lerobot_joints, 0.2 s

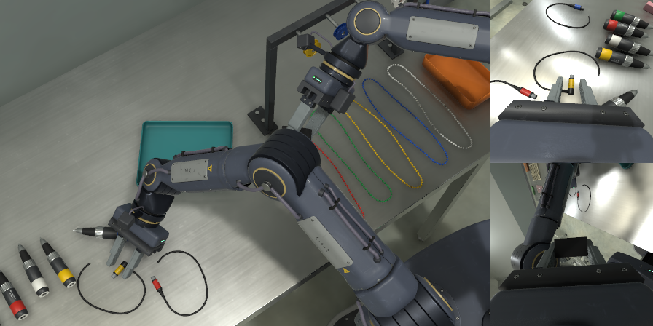R joints -36 44 7 66 33 68 18, 398 239 1160, -31 74 -59, 10 -59 -80, 55. L joints 7 54 -41 75 -45 53 -63, 439 613 869, -31 69 -65, 91 42 0, 32. Torso joints 497. Camera -26 545 2075, 41 -20 -89, -46 -89 -1
{"right_j1.pos": -36.2, "right_j2.pos": 44.3, "right_j3.pos": 7.3, "right_j4.pos": 65.7, "right_j5.pos": 33.0, "right_j6.pos": 67.8, "right_j7.pos": 17.5, "right_grip.pos": 50, "left_j1.pos": 6.9, "left_j2.pos": 54.5, "left_j3.pos": -40.7, "left_j4.pos": 75.0, "left_j5.pos": -45.2, "left_j6.pos": 52.8, "left_j7.pos": -63.4, "left_grip.pos": 29, "t1.pos": 497.3}

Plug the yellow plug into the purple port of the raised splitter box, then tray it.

{"right_j1.pos": -35.2, "right_j2.pos": 44.1, "right_j3.pos": 8.6, "right_j4.pos": 65.8, "right_j5.pos": 35.7, "right_j6.pos": 67.8, "right_j7.pos": 17.3, "right_grip.pos": 41, "left_j1.pos": 7.0, "left_j2.pos": 54.7, "left_j3.pos": -40.6, "left_j4.pos": 75.0, "left_j5.pos": -45.2, "left_j6.pos": 52.7, "left_j7.pos": -63.4, "left_grip.pos": 0, "t1.pos": 497.4}
